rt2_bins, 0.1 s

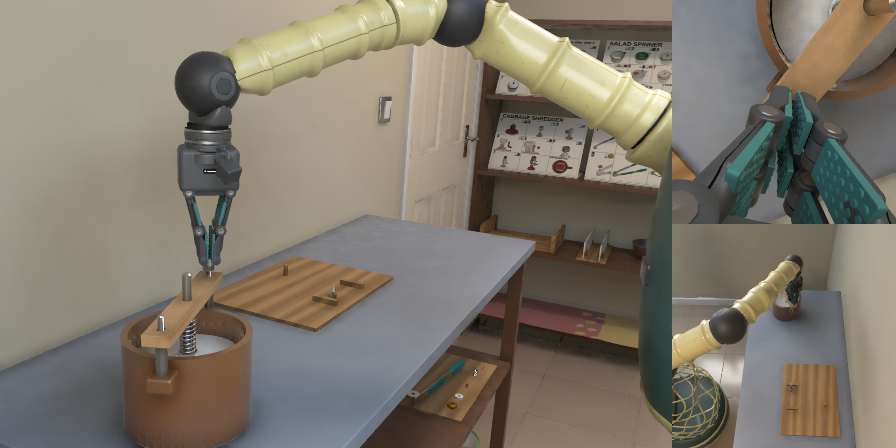R 792 188 214, 0 0 -100, 82 58 0, 3. Base. Camera 338 980 484, 31 -92 -24, -94 -33 4

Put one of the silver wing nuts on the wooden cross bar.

0 128 128 126 128 128 128 255 128 128 128
